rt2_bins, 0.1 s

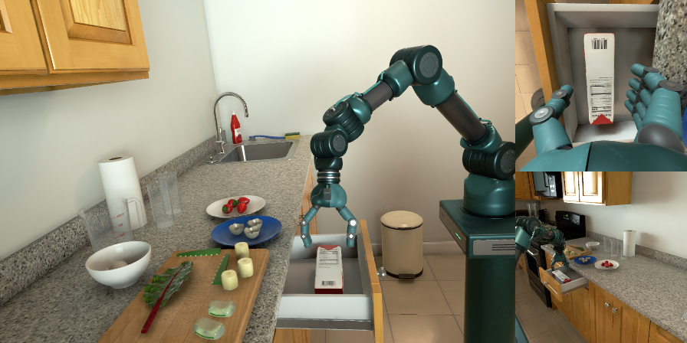R 556 437 916, 7 33 -94, 100 -1 7, 88, tips 0 -56 144, 35 51 147, 12 51 147, -12 51 147, -35 50 147. Camera 518 1319 1346, 21 -94 -25, -97 -19 -12

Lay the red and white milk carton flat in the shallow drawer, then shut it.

0 113 134 134 123 114 126 80 128 128 128 128 128 128 128 128 128 128 128 128 128 128 128
